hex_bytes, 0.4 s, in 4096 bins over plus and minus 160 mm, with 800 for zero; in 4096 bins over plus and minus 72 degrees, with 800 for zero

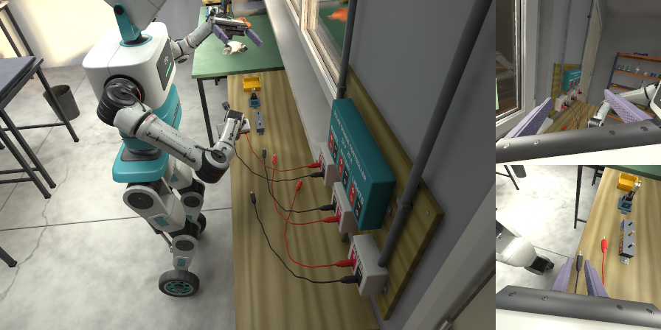R -137 901 1149, -14 80 59, 97 0 23, 30. L -55 492 1199, 39 7 -92, -87 -32 -39, 128. Base. Camera 948, -5 68 73, 100 7 0

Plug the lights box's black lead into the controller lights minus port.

7C682D9077F480D809C40800800800800800800000800800800
